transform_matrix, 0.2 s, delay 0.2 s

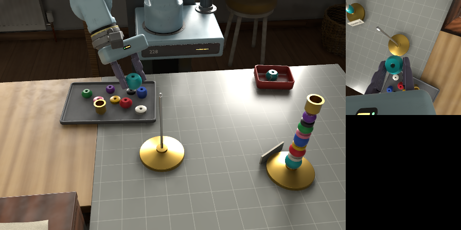R 666 -130 191, 52 32 -79, 52 -86 0, 35. Camera 1293 -91 656, -74 8 -67, 10 100 0
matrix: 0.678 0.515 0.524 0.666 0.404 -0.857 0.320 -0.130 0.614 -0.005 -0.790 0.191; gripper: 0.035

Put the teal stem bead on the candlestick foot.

matrix: 0.700 0.458 0.549 0.694 0.359 -0.889 0.283 -0.090 0.617 -0.001 -0.787 0.222; gripper: 0.000
